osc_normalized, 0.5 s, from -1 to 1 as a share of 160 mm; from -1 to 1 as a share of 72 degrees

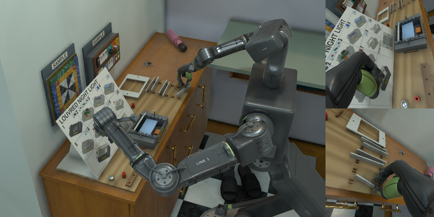R 427 -421 56, 0 0 -100, 95 -32 0, 7, tips 15 36 125, 24 58 126, 7 58 126, -10 41 66, -22 39 60. L 572 175 144, 0 0 -100, -46 89 0, 0, tips 21 -44 80, 18 -46 124, 6 -44 74, -10 -40 66, -23 -39 60. Base. Camera 60 1225 1181, 22 -76 -61, -96 -29 2

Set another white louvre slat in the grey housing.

[-0.001, -0.002, -0.109, 0.000, 0.000, 0.000, 0.86, 0.000, 0.000, 0.000, 0.000, 0.000, 0.000, 0.000, 0.000, 0.000, 0.000, 0.000, 0.000, 0.000, 0.000, 0.000, 0.000, 0.000, 0.000, 0.000, 0.000, 0.000, 1.00, 0.000, 0.000, 0.000, 0.000, 0.000, 0.000, 0.000, 0.000, 0.000, 0.000, 0.000, 0.000, 0.000, 0.000, 0.000, 0.000, 0.000, 0.000]
